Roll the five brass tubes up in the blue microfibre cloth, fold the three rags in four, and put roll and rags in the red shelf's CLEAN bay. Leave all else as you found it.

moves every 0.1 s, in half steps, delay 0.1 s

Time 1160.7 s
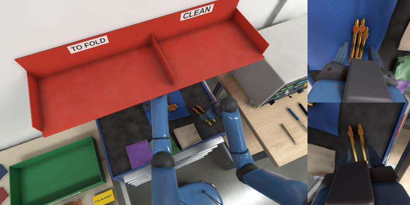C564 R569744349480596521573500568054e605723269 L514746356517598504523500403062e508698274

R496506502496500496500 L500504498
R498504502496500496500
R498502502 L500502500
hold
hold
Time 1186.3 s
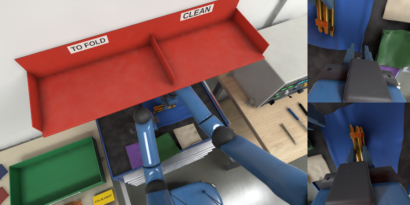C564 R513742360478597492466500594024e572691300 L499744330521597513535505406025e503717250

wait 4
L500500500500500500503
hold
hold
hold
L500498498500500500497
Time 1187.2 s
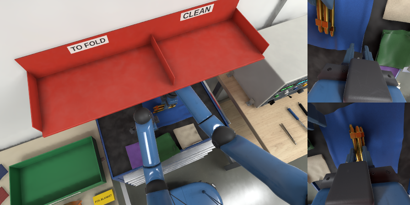C564 R513742360478597492466500594024e572691300 L499744330521597513535505406028e503717250

hold
hold
hold
L502500500
hold
hold
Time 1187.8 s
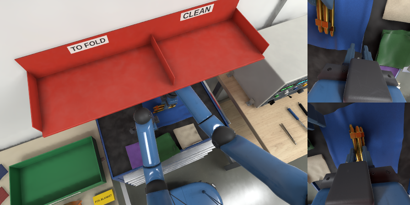C564 R513742360478597492466500594024e572691300 L499744330521597513535505406025e503717250

hold
L500500500500500500503
hold
hold
L500498498
L500498498500500500497
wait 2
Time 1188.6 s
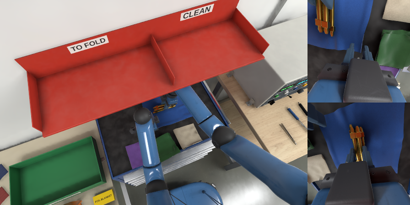C564 R513742360478597492466500594024e572691300 L499744330521597513535505406028e503717250

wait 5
L500500500500500500503
hold
hold
hold
L500498500500500500497
hold
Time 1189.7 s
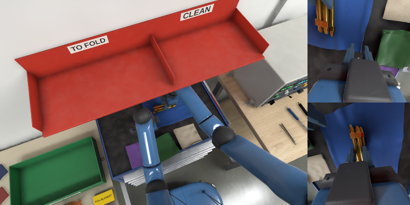C564 R513742360478597492466500594024e572691300 L499744330521597513535505406028e503717250

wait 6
L500500498500500500503
hold
hold
hold
L502498500500500500503
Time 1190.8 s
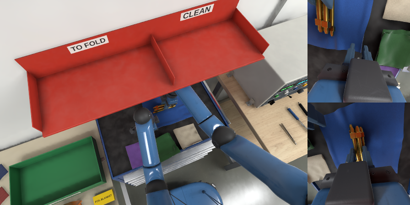C564 R513742360478597492466500594024e572691300 L499744330521597513535505406025e503717250

L502498500500500500497
hold
hold
hold
hold
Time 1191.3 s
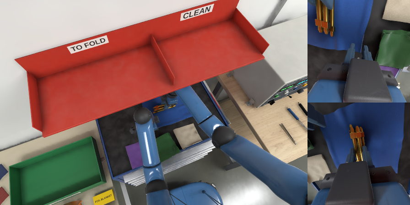C564 R513742360478597492466500594024e572691300 L499744330521597513535505406025e503717250

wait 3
R500500500 L500500500500500500503
R498502500500498502500
R496502500
R496504502
L500498498500500500497
R498502500
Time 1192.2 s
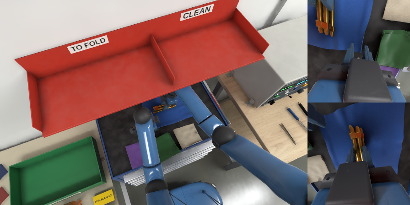C564 R512743361477597492466500594024e572690300 L499744330521597513535505406028e503717250

hold
hold
R500500498498500500500
L500500500
hold
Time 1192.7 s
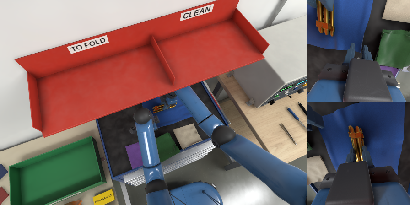C564 R512743361477597492466500594024e571689300 L499744330521597513535505406026e503717250

hold
L500498500500500500503
hold
hold
L502500500500500500497
hold
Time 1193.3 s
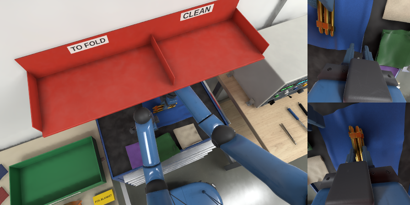C564 R512743361477597491466500594024e571689300 L499744330521597513535505406029e503717250

hold
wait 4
L500500498500500500503
hold
hold
L500498500500500500497
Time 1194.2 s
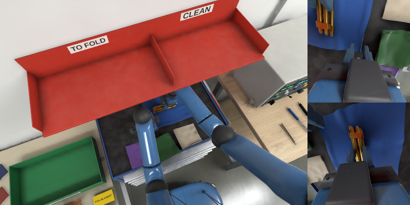C564 R512743361477597491466500594024e571689300 L499744330521597512535505406029e503717250

hold
hold
L500500500
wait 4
L500498500500500500503
hold
hold
hold
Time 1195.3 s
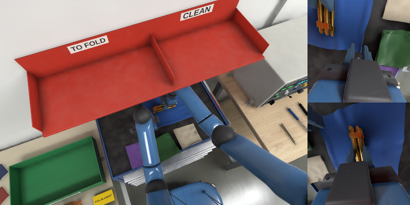C564 R512743361477597491466500594024e571689300 L499744330521597512535505406026e503717250

L500500500500500500497
hold
hold
hold
hold
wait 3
